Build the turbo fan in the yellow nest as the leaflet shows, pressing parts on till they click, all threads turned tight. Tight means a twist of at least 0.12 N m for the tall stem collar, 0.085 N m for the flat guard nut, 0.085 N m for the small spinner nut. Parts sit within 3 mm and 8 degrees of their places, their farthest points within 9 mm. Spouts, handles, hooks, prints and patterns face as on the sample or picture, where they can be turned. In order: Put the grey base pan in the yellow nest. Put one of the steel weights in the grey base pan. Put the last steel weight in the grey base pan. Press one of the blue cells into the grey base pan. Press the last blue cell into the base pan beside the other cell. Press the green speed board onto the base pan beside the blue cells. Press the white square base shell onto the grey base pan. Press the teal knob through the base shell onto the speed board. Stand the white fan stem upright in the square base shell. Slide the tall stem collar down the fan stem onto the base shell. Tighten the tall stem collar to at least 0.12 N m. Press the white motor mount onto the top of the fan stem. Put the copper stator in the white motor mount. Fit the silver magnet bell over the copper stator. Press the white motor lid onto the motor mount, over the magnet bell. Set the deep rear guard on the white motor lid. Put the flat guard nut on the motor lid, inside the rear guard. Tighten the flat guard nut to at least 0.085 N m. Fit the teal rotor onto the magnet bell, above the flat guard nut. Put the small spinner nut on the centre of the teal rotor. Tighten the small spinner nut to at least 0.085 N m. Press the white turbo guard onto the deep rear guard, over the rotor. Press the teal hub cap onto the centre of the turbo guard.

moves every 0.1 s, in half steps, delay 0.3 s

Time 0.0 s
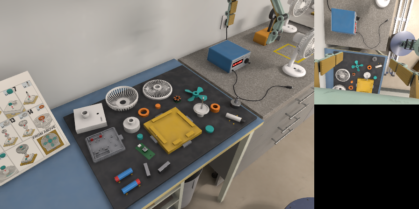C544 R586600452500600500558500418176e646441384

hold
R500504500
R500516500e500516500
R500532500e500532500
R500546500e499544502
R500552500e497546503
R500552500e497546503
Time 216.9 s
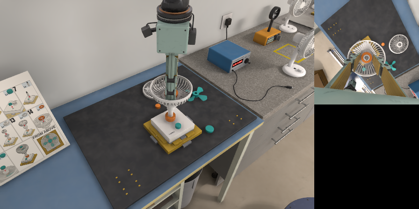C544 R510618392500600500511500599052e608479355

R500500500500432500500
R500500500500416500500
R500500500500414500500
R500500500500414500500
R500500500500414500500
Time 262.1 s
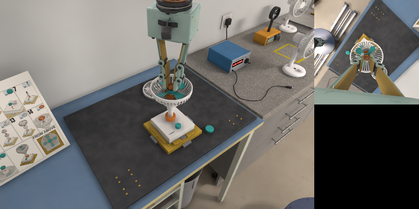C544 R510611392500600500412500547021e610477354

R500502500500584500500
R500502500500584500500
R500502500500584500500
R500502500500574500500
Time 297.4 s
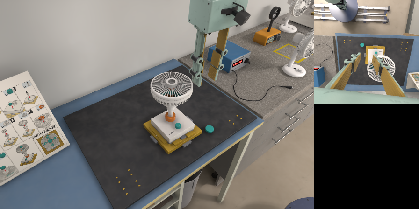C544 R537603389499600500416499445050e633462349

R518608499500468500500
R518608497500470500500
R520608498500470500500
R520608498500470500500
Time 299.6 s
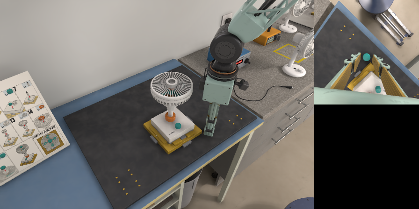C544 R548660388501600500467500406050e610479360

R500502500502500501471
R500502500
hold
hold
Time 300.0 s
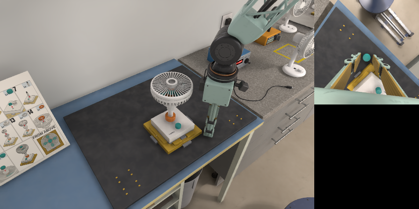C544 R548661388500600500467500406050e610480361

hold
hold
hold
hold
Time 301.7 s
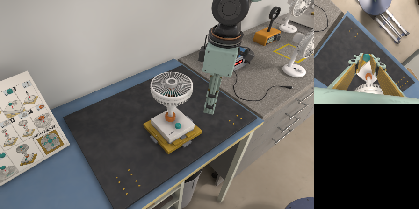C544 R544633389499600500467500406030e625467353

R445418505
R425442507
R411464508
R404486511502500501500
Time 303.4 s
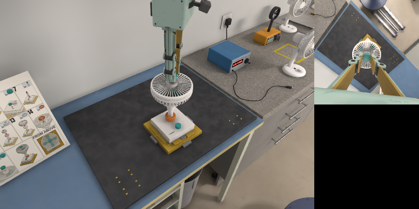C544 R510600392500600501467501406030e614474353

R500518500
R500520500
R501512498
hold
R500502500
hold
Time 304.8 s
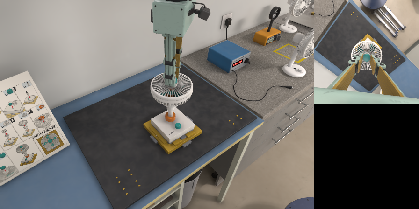C544 R510605392499600501467501406030e613475353

R500538500
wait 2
R500516500
R500500500
R500496500
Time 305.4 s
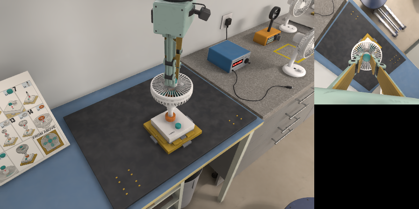C544 R510605392499600501467501406030e613475353

hold
R500496500
hold
R500500500
hold
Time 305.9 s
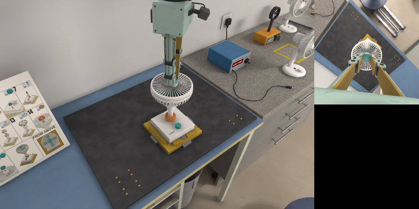C544 R510605392500600501467501406030e613475353

hold
hold
hold
R500500500500500500512
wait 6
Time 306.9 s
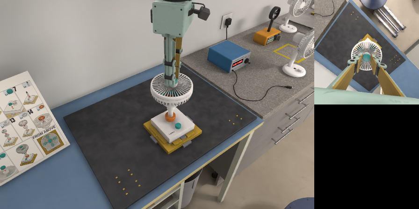C544 R510605392500600501467501406040e613475353

hold
R500490500
R501478498
R509460489
R518448478
R527438463
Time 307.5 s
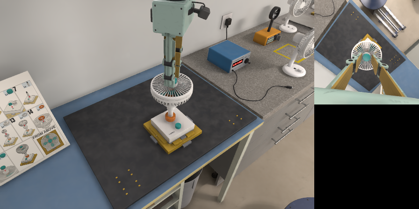C544 R510604392500600501467501406042e613475353

R532438457
R528452461
R520470475
R507488488
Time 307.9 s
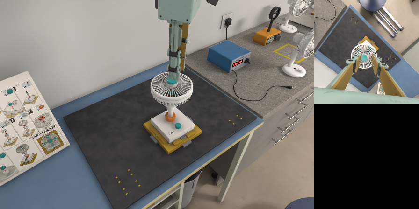C544 R513594388499600501467501406042e619470350

hold
hold
hold
hold
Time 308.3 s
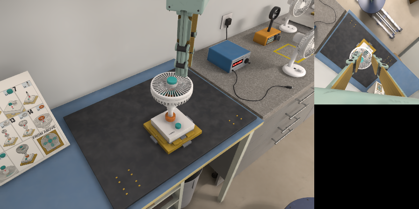C544 R518587382499600501467501406042e625466345

hold
hold
hold
hold
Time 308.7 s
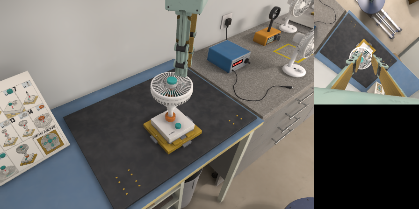C544 R518587382499600501467501406042e625466346

hold
hold
hold
hold
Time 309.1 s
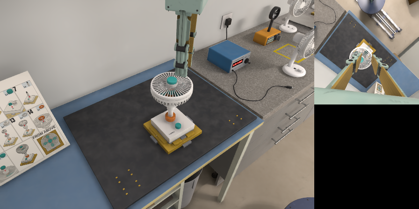C544 R518587382500600501467501406042e625466346

hold
hold
hold
hold
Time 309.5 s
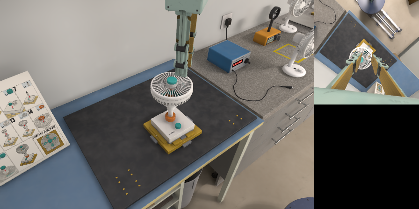C544 R518587382500600501467501406042e625466346

done
